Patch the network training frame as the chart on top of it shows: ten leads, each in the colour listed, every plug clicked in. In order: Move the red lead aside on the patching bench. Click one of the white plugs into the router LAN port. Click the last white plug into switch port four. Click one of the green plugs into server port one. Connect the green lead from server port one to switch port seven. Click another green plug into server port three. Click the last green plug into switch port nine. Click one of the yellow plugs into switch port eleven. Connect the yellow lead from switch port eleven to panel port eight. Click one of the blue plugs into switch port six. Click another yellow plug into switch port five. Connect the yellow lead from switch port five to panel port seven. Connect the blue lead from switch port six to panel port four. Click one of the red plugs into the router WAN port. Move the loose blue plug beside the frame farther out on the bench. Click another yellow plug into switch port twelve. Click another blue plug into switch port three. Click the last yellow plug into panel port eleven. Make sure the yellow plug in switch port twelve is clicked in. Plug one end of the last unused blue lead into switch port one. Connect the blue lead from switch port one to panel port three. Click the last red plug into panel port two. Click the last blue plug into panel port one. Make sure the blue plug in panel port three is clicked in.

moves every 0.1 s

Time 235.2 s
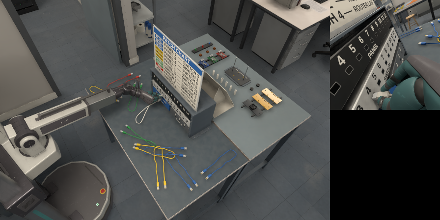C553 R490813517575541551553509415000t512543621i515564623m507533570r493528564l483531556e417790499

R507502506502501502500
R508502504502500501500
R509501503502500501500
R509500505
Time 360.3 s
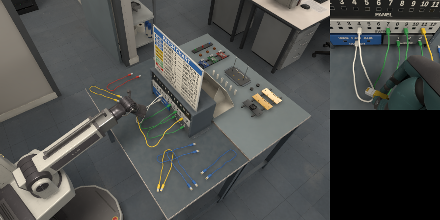C553 R458797472463584539593536510000t521538622i516560622m507533570r492529564l483531557e431751431

R532494506501527491500
R531495507502527490500t500529485
R531495507502527490500
R531495507501527490500
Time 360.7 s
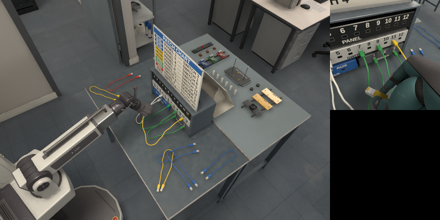C553 R472794475493586551593524472000t521538622i516560622m507533570r492529564l483531557e431750438

R531496507501527489500
R531496508501527489500
R531496509502527490500
R533497509502527490500
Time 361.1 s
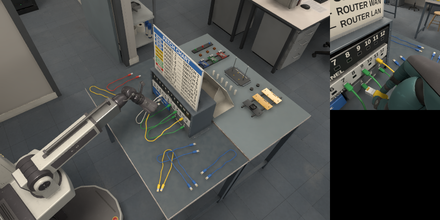C553 R487792478526583549577513437000t521538622i516560622m507533570r492529564l483531557e433752451

R534498510501527490500
R535505514501522492500t499529485
R534514517501514495500
R523513513500507497500
